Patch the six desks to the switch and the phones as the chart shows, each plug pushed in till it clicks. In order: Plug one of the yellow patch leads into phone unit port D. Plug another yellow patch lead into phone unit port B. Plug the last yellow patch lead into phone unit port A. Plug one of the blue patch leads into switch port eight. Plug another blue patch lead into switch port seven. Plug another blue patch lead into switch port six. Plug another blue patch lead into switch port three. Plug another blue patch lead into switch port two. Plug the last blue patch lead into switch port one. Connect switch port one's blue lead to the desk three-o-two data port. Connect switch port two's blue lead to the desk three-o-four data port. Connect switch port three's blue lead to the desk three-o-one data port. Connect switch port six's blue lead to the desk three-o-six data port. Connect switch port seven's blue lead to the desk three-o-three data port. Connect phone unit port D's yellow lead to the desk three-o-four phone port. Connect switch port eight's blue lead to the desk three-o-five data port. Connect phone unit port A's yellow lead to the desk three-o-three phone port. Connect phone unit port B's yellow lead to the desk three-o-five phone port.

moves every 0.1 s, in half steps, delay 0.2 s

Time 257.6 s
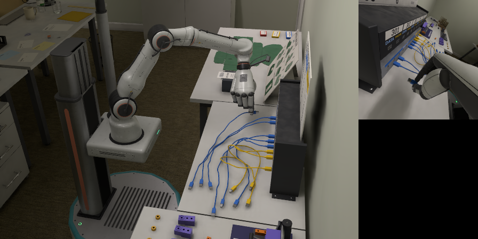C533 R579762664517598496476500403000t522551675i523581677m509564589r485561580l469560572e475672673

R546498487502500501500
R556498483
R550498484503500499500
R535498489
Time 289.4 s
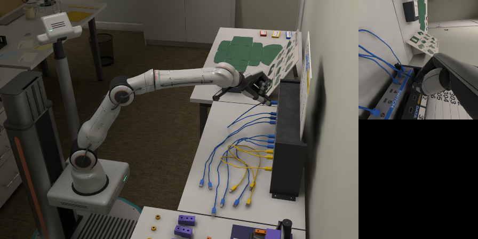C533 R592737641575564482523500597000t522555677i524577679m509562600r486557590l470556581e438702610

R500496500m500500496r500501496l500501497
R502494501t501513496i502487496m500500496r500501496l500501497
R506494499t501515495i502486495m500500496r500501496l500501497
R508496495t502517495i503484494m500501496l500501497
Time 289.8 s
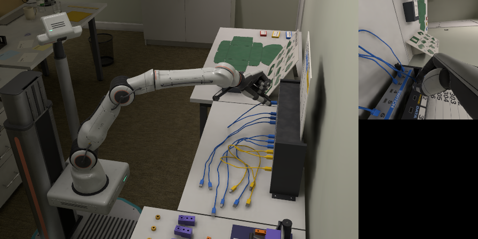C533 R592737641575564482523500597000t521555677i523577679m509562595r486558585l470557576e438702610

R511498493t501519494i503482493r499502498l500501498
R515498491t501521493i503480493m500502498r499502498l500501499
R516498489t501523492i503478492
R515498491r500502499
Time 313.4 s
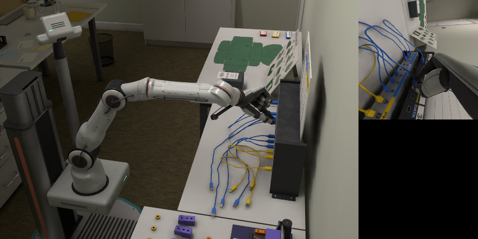C533 R588736605575564484523497597000t522552677i522581679m509564589r485561579l469560572e434699598

hold
hold
R498500499
R501500503
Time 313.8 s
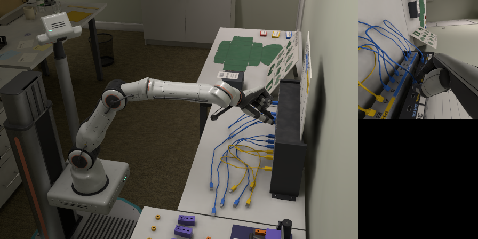C533 R588736604575564485523497597000t522553677i522582679m509564589r485561579l469560572e434699598

R501500506
R500500507
hold
hold
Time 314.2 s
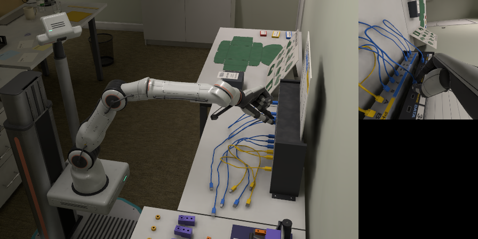C533 R588736605575564484523497597000t522552677i522581679m509564589r485561579l469560572e434699598

R503500499
R503500495
R503500495
hold
hold
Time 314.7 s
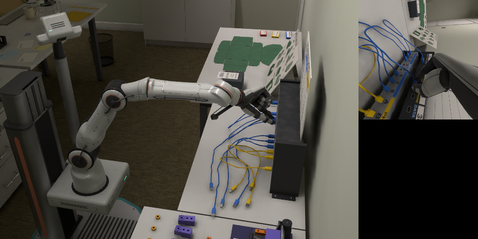C533 R588736605575564484523497597000t522552677i522581679m509564589r485561579l469560572e434700598

hold
R501500498t500516495i503483494
Rt500505498i501494498
Rt500499500i500501500
Rt500499500i500501500
Rt500498500i500502500
Rt500498500i500502500
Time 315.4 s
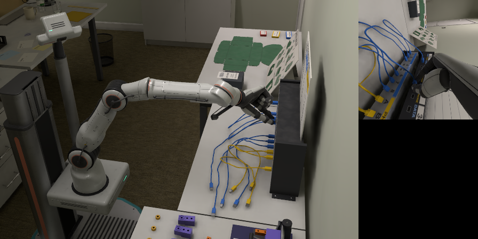C533 R588736605575564484523497597002t522551677i522583679m509564589r485561579l469560572e434700598

Rt500495500i499506499m500499502r500499502l500499502
Rm500500503l501496504
Rt499498500i499503499m500498510r500497508l500498506
Ri500499500m500499506r500498505l501498508
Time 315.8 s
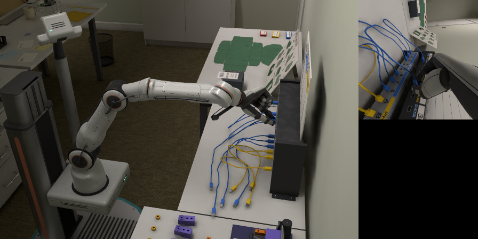C533 R589736605575564484523497597007t522547677i522586679m509563590r485560580l468559573e434700598

R496498500i500498500m499499510r501496506
R487500501498500499500m499500507r501498505l501500504
R479500503497502501500t500504500i500496500m499500508r500500507l501499504
R476500504496502500500t500506500i501494500m500500504
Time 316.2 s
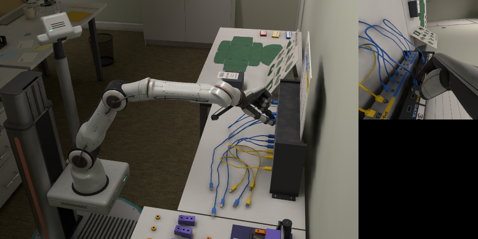C533 R588736605575564484523497597008t521546677i522587678m509562600r486556588l469556581e434700598

R476502504496500500500t500506500i501494500
R485502502497500501500t500506500i500498500
Rt500505500
R498498499t500505500
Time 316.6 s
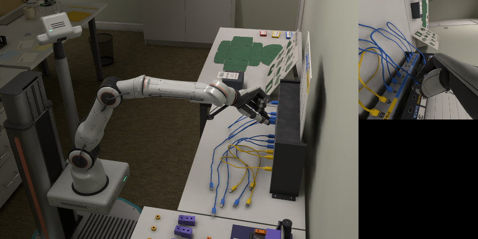C533 R584737605575563482524500597000t521552677i523582679m509562605r486557594l470555585e429697600

Rt500505500
Rt500505498i501493498m500500499r500500499l501500499
Rt501510496i502487496m500500496r500500496l501501496
Rt501511496i503485496m500499495
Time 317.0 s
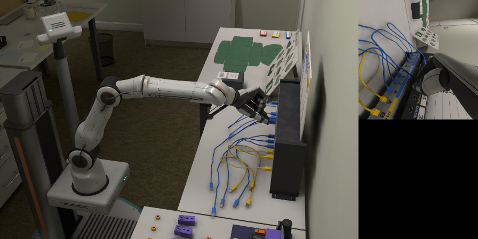C533 R583737605575564481524500597000t522557677i522583679m509562606r486557594l470555585e429697600

R498498499i502487496m500500495r500500496l501501496
Rm500500495r500500496l501501496
R499498497m500500496r500500496
R502496497m500500496r500501496l500501497
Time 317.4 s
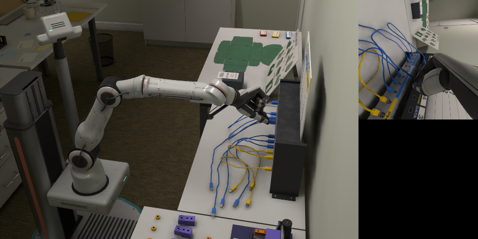C533 R584737605575564481524500597000t522557677i523579678m509562600r486557589l470557580e429697600

R505496496m500500496r500501496l500501497
R509496494t500513495i502486495m500500496r500501496l500501497
R513498491t501516495i503484495m500500496r500501496l500501497
R515498491t500517494i503483494m500500496l500501497
